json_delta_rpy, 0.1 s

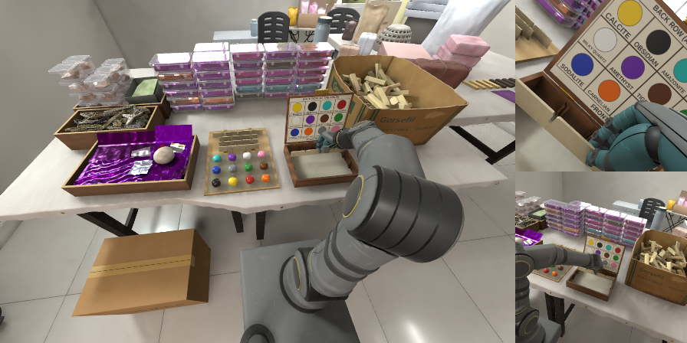R 457 -157 60, 13 6 -99, 99 -4 13, 0, tips 12 36 104, 20 44 105, 5 45 104. Base. Camera 14 148 525, 62 -9 -78, -14 -99 0

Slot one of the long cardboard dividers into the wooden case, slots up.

{"arm": {"position": {"x": -0.1, "y": -0.1, "z": -3.2}}}
